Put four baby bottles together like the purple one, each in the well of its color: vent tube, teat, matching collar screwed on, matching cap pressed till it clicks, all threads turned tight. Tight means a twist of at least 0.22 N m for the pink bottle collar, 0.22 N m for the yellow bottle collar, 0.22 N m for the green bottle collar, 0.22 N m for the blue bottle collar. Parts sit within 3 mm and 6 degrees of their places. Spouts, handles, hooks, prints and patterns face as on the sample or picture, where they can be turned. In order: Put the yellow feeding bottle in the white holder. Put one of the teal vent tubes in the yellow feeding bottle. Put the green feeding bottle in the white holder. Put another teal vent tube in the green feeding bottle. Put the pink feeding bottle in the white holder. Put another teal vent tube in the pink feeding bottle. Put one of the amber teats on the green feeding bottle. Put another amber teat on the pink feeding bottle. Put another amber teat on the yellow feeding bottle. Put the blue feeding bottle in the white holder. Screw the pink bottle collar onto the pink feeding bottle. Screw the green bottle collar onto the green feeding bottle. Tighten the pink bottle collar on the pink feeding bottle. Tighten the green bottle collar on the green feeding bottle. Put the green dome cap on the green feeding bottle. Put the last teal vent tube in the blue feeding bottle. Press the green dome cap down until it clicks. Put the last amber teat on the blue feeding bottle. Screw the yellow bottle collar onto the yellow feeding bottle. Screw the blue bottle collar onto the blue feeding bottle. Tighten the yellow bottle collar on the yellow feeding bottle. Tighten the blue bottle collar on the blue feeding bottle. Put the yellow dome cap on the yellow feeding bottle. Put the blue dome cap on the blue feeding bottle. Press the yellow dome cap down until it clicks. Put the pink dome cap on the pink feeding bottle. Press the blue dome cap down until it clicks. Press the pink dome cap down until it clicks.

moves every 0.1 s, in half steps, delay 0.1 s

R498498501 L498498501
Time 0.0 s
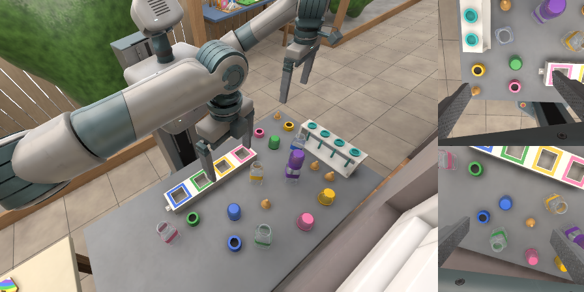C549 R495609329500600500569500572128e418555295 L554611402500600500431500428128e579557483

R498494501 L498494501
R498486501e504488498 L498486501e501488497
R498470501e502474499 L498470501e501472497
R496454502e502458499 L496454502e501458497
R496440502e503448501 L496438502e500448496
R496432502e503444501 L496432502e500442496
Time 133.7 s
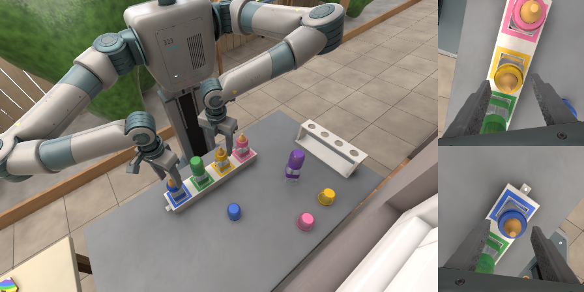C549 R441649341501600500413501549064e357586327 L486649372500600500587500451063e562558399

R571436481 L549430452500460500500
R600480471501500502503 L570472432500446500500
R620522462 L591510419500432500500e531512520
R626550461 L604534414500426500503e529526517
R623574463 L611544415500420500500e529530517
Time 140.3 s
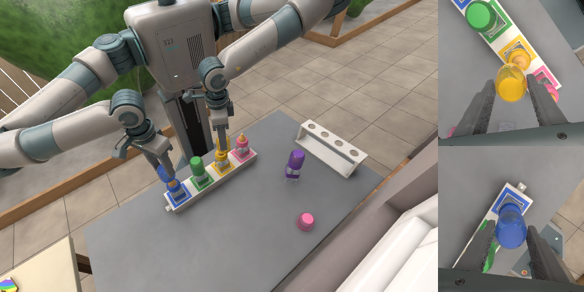C549 R439635341500600500413500549050e357578326 L487635370501600500492500600050e561538403

hold
hold
hold
hold
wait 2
L502498504
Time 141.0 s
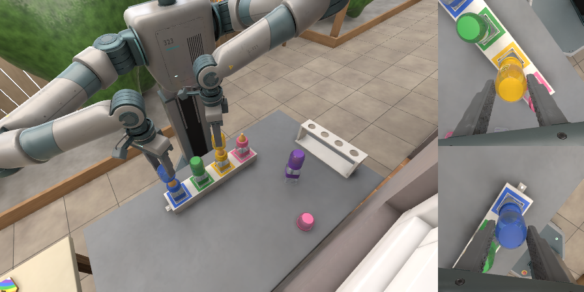C549 R439635341500600500413500549050e357578326 L484635373500600500492500600050e558538402

R502498504 L505500504
hold
hold
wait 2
L499522503
L500546500
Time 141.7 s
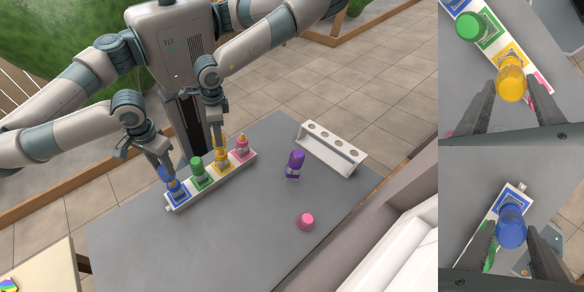C549 R440635341500600500413500549050e357578326 L485635373500600500492500600050e559538402

L500566500
L501568502
L501558502
L500542504498500501497
L500524504498500501506
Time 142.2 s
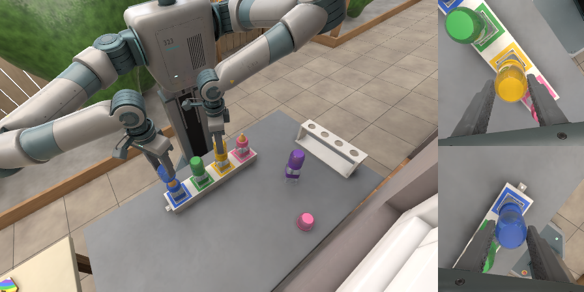C549 R440635341500600500413500549050e357578326 L485646373500600500492500600051e558546399

L499512503498500501512
L499504503
hold
hold
L502492504
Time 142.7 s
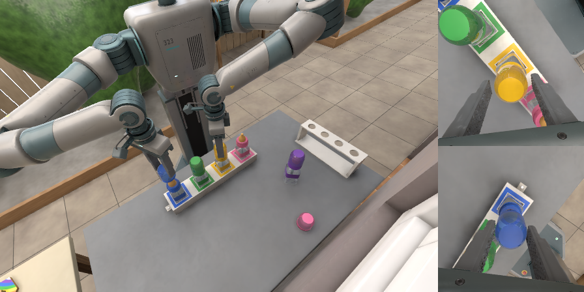C549 R440635341500600500413500549050e357578326 L485649373500600500492500600063e558548399

L502464504e499474507
L502436504
L499436503
L499460503500500500460
L499492503500500500460
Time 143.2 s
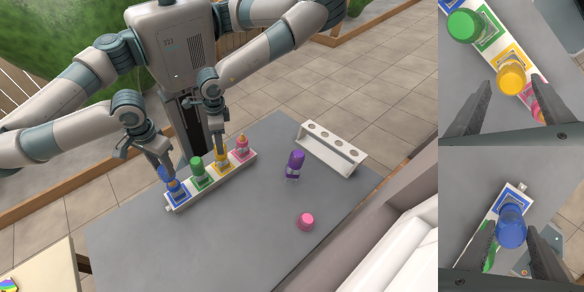C549 R440635341500600500413500549050e357578326 L485643373500600500492500600063e559543400

L501516502500500500460
L502528504500500500486
L502530504
L500524504
L499524503
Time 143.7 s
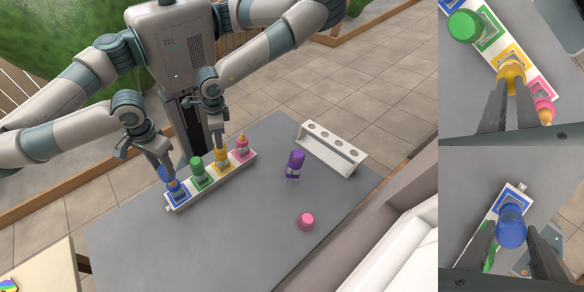C549 R440635341500600500413500549050e357578326 L485643373500600500492500600013e559544400

L499526503
L499524503
L500508504
L503492501500498500500
L512484494500490500500
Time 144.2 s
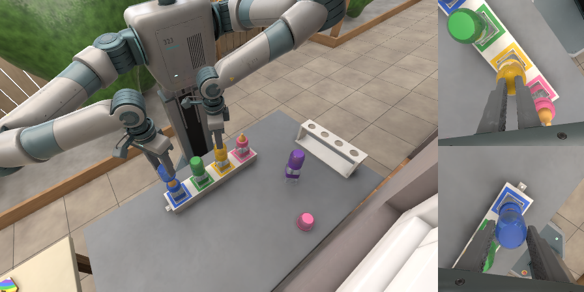C549 R440635342500600500413500549050e357579326 L485643373500600500492500600013e559544400

L527478482500478500500e515484515
L553472459500458500500e528484524
L577474440500438500500e538488530
L597488422500424500500e542502528
L607506415500416500540e536514522
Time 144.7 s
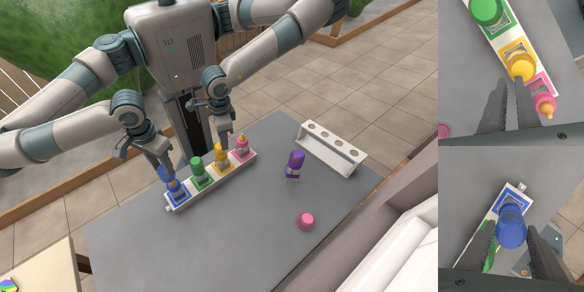C549 R439635341500600500413500549050e357579326 L491640367500600500474500596013e562542403

L610528411500414500540e532530515
L608544412500414500540e523540506
L608554412497414499515e518548500
L606560413497414499500e511550494
L609562414499414498500
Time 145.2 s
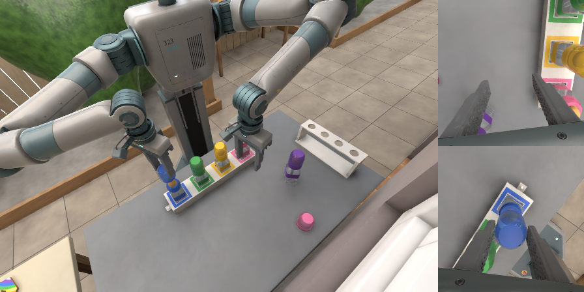C549 R440635341500600500413500549050e357578326 L512645350499600501425499566067e568547406

L607564415499416498500
L607564415499416498500
L606564413497416499500e483566475
L606564413497416499500
L604564414496416497500
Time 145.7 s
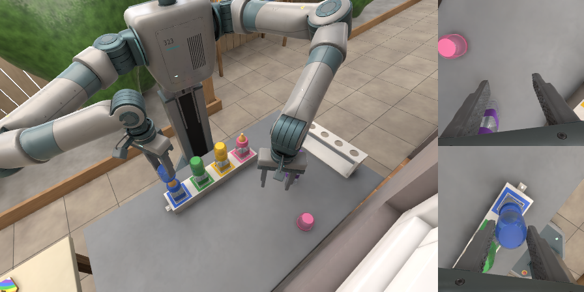C549 R440635341500600500413500549050e357578326 L533658333499600501401499514067e568558403

L601560416498418496500
L596558421499422498500
L579548436499436498500
L560536451497452499500
L535522473496470497500
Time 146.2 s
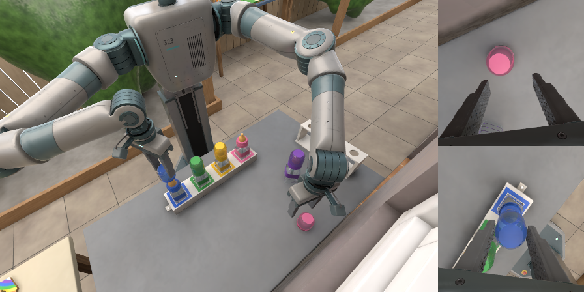C549 R440635341500600500413500549050e357578326 L552670316499600501408500461067e560574396

hold
hold
L503498501
L501498502500500500500
hold
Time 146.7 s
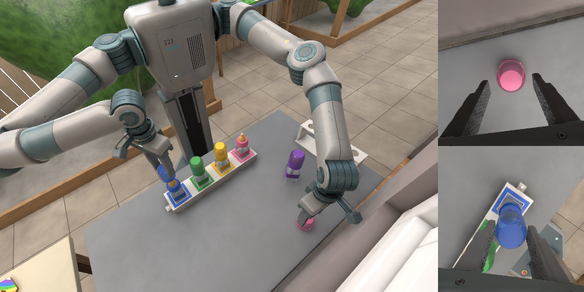C549 R439635342500600500413500549050e357578326 L557673312500600500414500449067e556579394

hold
hold
R501522502 L498532505
R503546501 L498562505
R503566501 L498564505
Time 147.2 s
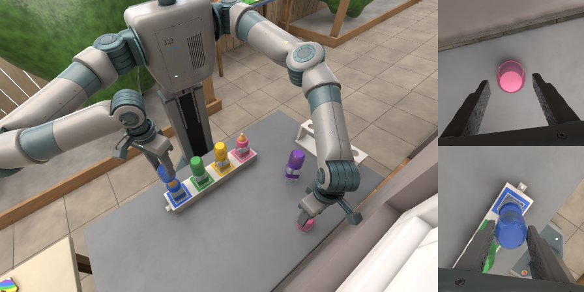C549 R440636341500600500413500549050e357579326 L557674312500600500414500449067e555580394

R502568499 L499540503500500500481
R501556502 L500514504
R500540504
R500524504
R501512502500500500512 L499500507
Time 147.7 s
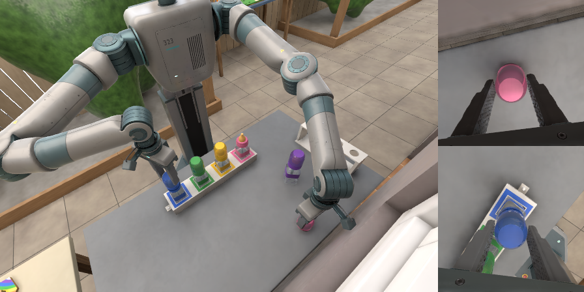C549 R440648341500600500413500549051e357585327 L557681312500600500414500449050e552586393

R501504502 L494490514500498500497e509482504
L486476525
L476458544
L464442561498500501500
R500478504 L452432581
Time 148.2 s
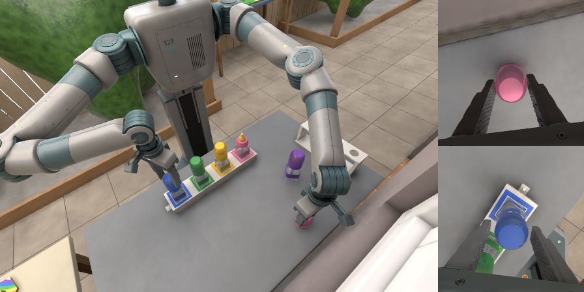C549 R440650341500600501413500549063e356586327 L555679314500600500414500449049e556581395

R500446504 L440424597e571398551
R502432504 L433418609e559392548
R502446504 L428416617e550398548
R500476504500498500460 L427416619e541404549
R502504504500498500460 L427416619e530408545
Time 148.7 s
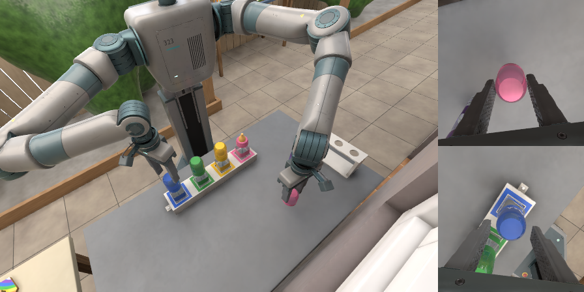C549 R440642341500600500413500549063e357582327 L544665332500600499414500449049e571560405

R501522502500500500464 L427416619
R501530502 L426416617
R499530503 L429416618
R500524504 L428416617e504422538
R499526503e502508499 L428420617e499422537
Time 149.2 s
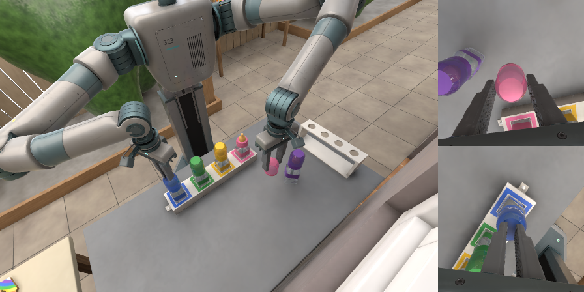C549 R440643341500600500413500549013e357583327 L529649354500600499414500449049e576542415

L427426615e492426533
R499516503 L426440617e491434530
R499498503 L424458618
R499480503 L430476608
R499460503500500500500 L443490590
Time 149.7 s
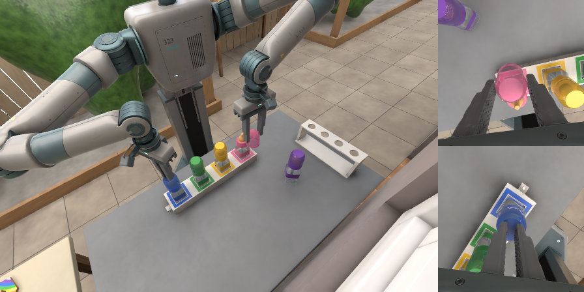C549 R440643341500600500413500549013e357583327 L515636377500600499414500449049e575527421

R500428504500500500540 L462496565
R500394504498500501540 L478498541
R501384506498500501540
R500396504500500500517
R500426504
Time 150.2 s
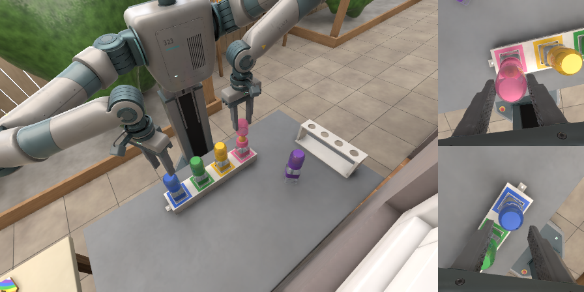C549 R440630341500600500413500549055e358576326 L507635389500600500414500449049e573523421

R499458503
hold
hold
hold
hold
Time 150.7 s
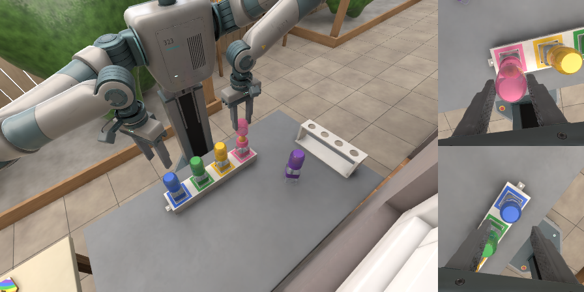C549 R440621341500600500413500549063e359572325 L507635389500600500414500449049e573524421

L501524502
L503548501
L501566502e494544467
L501570502e494544467
L501558502
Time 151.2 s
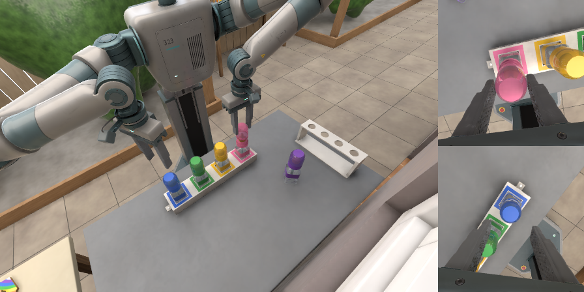C549 R440621341500600500413500549063e359572325 L507642389500600500414500449050e573527419

L499542503
L500524504
L502512504500500500512
hold
hold
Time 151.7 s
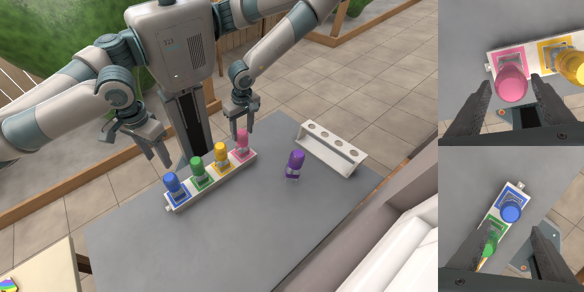C549 R440621341500600500413500549063e359572325 L507649389500600500414500449063e572533415

hold
L499494503
L500464504
L500436504
L500436504
L500458504500500500460
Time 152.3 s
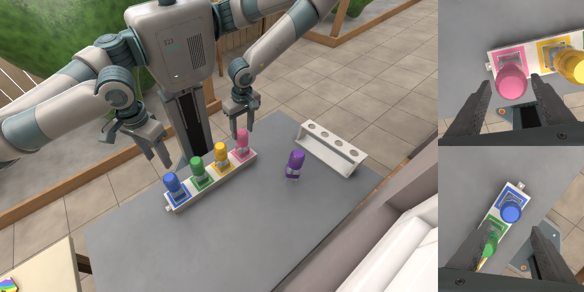C549 R440621341500600501413500549063e359572325 L507645389500600500414500449063e572530416

L499492503500500500460
R501498502 L501516502500500500465
L501530502
L499532503
L499526503
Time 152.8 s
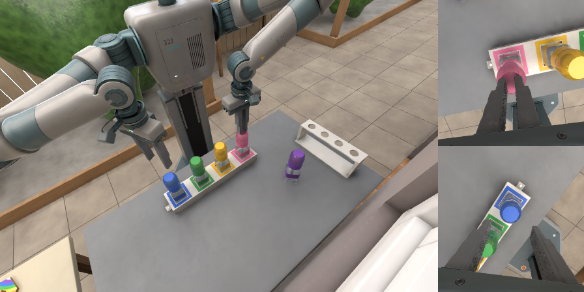C549 R440621341500600501413500549063e359572325 L507643389500600500414500449013e572529418

L500524504
L500526504
L500522504
L500508504e499502498
L500490504
